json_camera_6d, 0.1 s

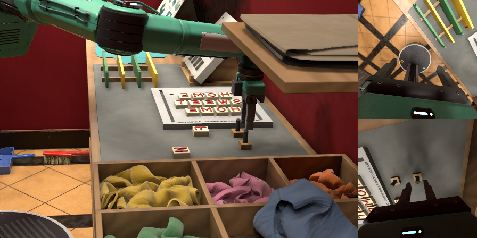R 178 8 1516, -4 93 37, 16 37 -92, 34. L -371 -398 1937, -4 93 36, 73 28 -62, 110. Base. Camera 636, 4 -93 -37
{"right": {"position": [0.178, 0.008, 1.516], "rotation": [0.987, -0.025, 0.160, 0.158, 0.366, -0.917], "gripper": 0.034}, "left": {"position": [-0.371, -0.398, 1.937], "rotation": [0.677, -0.239, 0.696, 0.734, 0.275, -0.621], "gripper": 0.110}, "base": [0.000, 0.000, 0.000]}

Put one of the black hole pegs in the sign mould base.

{"right": {"position": [0.177, 0.023, 1.522], "rotation": [0.987, -0.025, 0.159, 0.157, 0.366, -0.917], "gripper": 0.034}, "left": {"position": [-0.371, -0.398, 1.938], "rotation": [0.678, -0.240, 0.695, 0.734, 0.274, -0.621], "gripper": 0.110}, "base": [0.000, 0.000, 0.000]}
